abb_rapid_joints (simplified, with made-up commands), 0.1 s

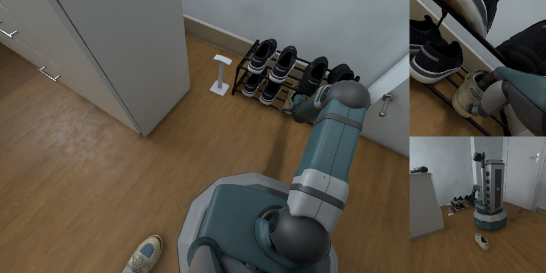R joints 6 69 86 -32 3, 744 -58 117, 33 0 -94, 93 -15 32, 29, tips 15 23 124, 21 67 125, 4 67 125. Torso joints 16. Base. Head 20 63. Camera -1 194 948, 43 15 -89, 34 -94 0
MoveAbsJ [6.3,69.4,86.2,-31.6,3.1], v10, fine, tool0;
g_MoveTo 29.3;
Set_thumb [15.4,22.7,124.4];
Set_index [20.9,67.1,125.4];
Set_middle [3.8,66.9,125.1];
Set_torso [16.1];
Set_base [0.0,0.0,0.0];
Set_head [19.9,63.0];

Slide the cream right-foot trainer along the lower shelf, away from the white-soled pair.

g_MoveTo 22.2;
Set_thumb [15.4,27.7,124.4];
Set_index [20.9,68.1,125.4];
Set_middle [3.8,61.9,125.1];
Set_base [-0.3,0.0,0.0];
